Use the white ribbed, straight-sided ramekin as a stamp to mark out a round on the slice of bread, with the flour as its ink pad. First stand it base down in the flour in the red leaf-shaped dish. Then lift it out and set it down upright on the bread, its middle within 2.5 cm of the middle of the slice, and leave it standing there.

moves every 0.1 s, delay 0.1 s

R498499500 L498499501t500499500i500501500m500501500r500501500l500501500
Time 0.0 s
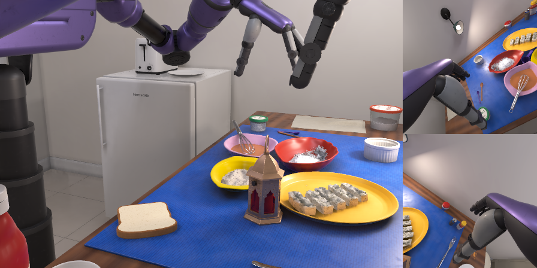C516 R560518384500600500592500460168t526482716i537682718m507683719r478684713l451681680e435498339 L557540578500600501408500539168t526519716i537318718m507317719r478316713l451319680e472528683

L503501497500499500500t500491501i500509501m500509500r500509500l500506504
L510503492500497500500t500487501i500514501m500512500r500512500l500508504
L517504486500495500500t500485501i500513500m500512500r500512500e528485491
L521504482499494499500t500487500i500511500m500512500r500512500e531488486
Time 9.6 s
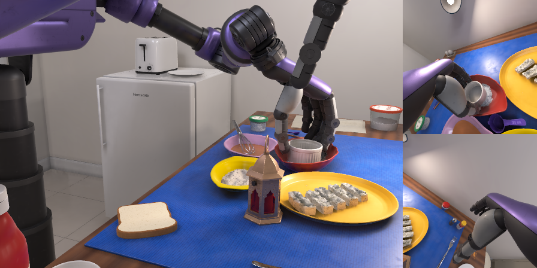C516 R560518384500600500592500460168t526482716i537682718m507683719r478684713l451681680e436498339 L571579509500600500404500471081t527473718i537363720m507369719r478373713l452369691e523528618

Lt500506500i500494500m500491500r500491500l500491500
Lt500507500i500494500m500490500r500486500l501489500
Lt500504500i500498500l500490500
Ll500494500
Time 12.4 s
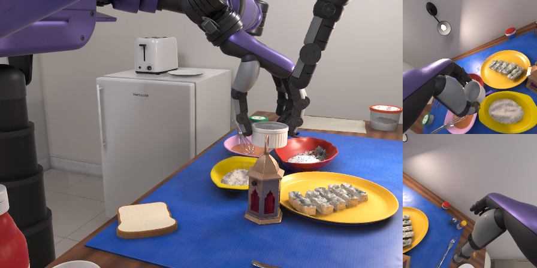C516 R561518384500600500592500460168t526482716i537682718m507683719r478684713l451681680e436498339 L538563487502600500400502495077t526467717i537361719m507366719r478370713l452366691e539491600

L454497467501510503500e509452459
L455497467501510503500e504465456
L456497465500511502500e501470457
L456499464500511502500e499476457
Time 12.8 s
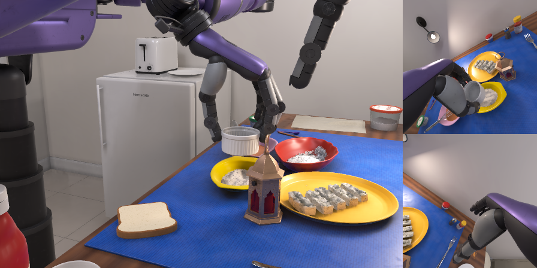C516 R560518384500600500592500460168t526482716i537682718m507683719r478684713l451681680e436498339 L519563473502600501400502510077t526467717i537361719m507366719r478370713l452366691e541474580

L458498463500510502500e497490459
L458498462500510502500e495500459
L460499461499511502500e493504462
L461499460499511502500e492505464
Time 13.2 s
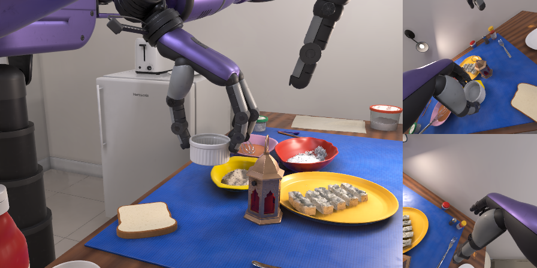C516 R560518384500600500592500460168t526482716i537682718m507683719r478684713l451681680e436498339 L502563457501600502403501524077t526467717i537361719m507366719r478370713l452366691e538470558

L462498459499510501500e491505464
L461498459499510501500e490506465
L462499459498510501500e490506469
L464500461498510501500e489506471
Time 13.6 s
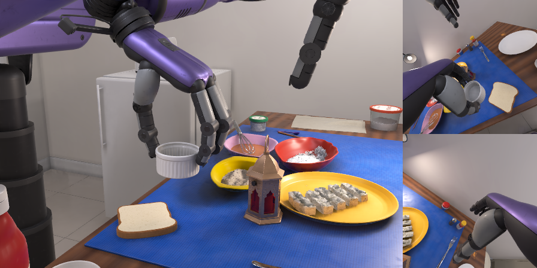C516 R560518384500600500592500460168t526482716i537682718m507683719r478684713l451681680e435498339 L486562439501600503408499538077t526467717i537361719m507366719r478370713l452366691e532470539

L468504466497509501500e490510477
L474509472497507501500e491512482
L483513482497505500500
L491514491
